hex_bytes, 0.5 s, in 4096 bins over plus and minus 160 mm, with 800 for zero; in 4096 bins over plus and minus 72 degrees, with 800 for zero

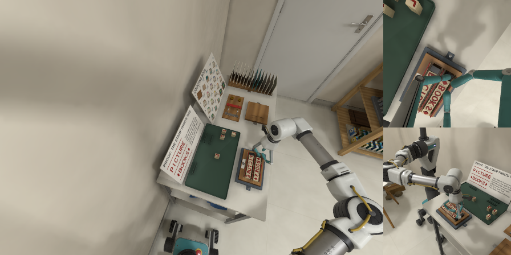R 385 883 384, 0 100 1, 94 1 -33, 11, tips 0 5 197, 13 8 146, -14 8 146. Camera 936, 0 84 55, 100 0 0

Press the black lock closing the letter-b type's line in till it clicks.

7F8807828800800800F058007D9819800800800800800800
